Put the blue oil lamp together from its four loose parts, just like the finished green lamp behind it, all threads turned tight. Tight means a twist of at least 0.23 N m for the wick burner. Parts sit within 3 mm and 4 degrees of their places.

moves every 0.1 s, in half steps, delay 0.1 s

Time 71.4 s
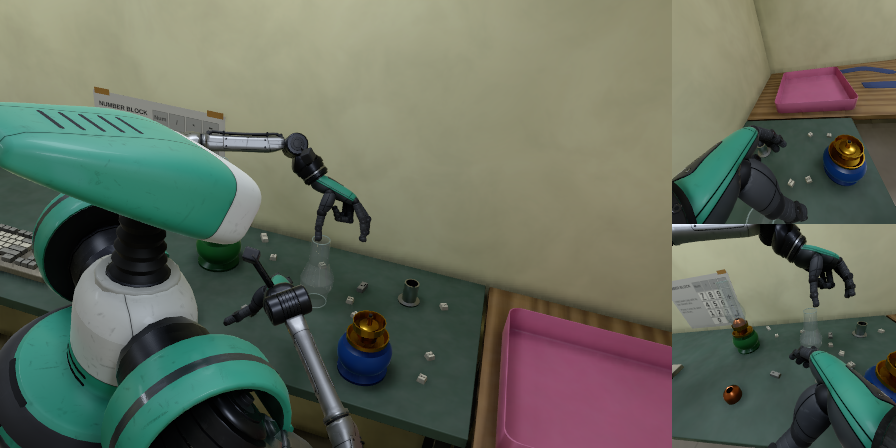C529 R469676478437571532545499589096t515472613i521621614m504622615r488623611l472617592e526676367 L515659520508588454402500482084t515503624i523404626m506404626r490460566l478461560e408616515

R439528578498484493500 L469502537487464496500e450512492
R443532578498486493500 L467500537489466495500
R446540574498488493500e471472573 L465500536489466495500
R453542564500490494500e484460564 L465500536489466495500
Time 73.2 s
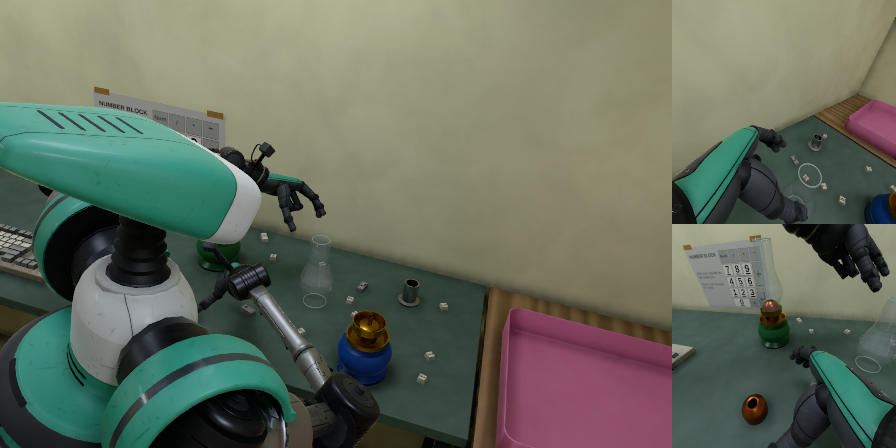C529 R447692503439576520530499595096t515472613i521621614m504622615r488623611l472617592e516664398 L496663541554573458439500421084t515503624i523404626m506404626r490460566l478461560e378626505

hold
L501498498
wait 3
Rt500501501i499499501m500496501
Rt501505504i497495504m500470503r499485505l499499501
Rt500510507i495489507m501437488r500444500l502469514
Rt500513508i495486508m502435468r501426475l506433503
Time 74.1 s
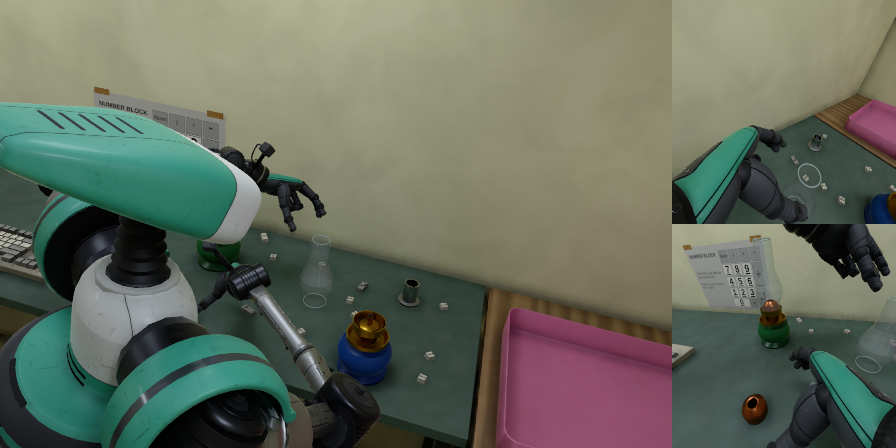C529 R447692503439576520530499595096t516474616i519618617m504601618r487612615l471615594e516664398 L496663540554573458439500421084t515503624i523404626m506404626r490460566l478461560e378626506

Rt500511505m502457459r503441453l507428472
Rt500507503l504458456
Rr501494479l502489467
Rm500499496l501500490
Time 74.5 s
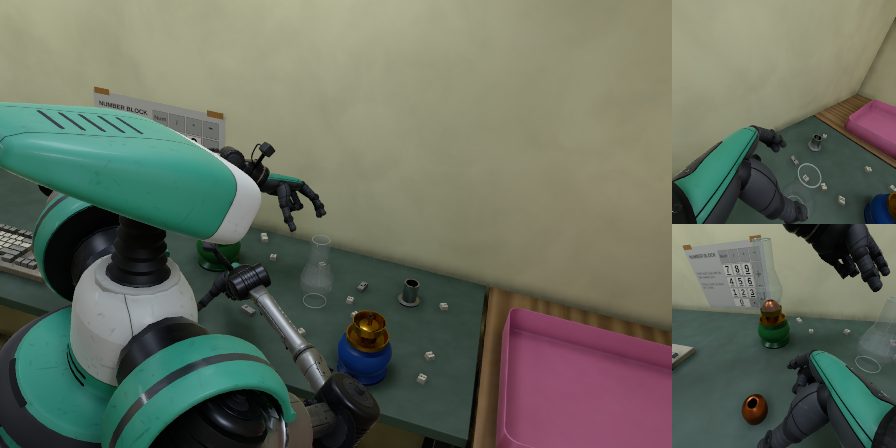C529 R447692503439576520530499595074t515487623i515606624m506544577r490540572l478538568e516664398 L496663540554573458439500421084t515503624i523404626m506404626r490460566l478461560e378626505

Rt500507502i500498501r500500496l501500495
R496504501t500512502i500493502
R489512501i500489502e496494505
R476526504t500511500i500488501e487500509
